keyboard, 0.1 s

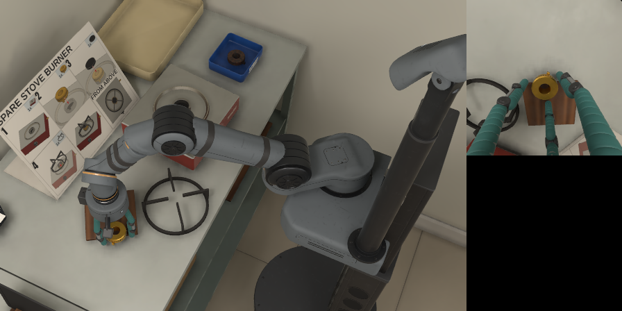R -252 1573 789, 1 100 0, -66 1 -75, 72. Base. Camera 1608, 3 83 55, 100 -4 0

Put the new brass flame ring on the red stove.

> f2
